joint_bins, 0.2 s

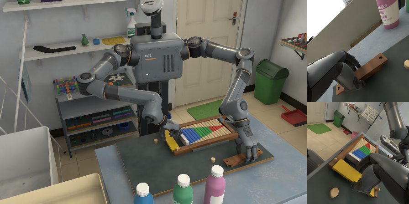R joints 64 57 -67 106 108 -61 -44, 501 -51 935, -6 -3 -100, -16 99 -2, 36, tips 17 21 124, 26 73 124, 6 73 125, -14 42 56. L joints 72 62 -88 93 50 -51 76, 695 237 925, 0 0 -100, -99 -16 0, 40, tips 16 -19 123, 26 -75 124, 6 -75 125, -13 -41 66. Torso joints 673. Base. Camera 1466 -336 1748, -84 18 -52, 23 97 -2

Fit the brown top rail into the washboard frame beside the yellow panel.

124 131 126 135 118 138 127 56 128 128 128 128 128 128 128 128 128 128 128 128 128 127 128 127 128 128 128 106 128 128 128 128 128 128 128 128 128 128 128 128 128 128 128 128
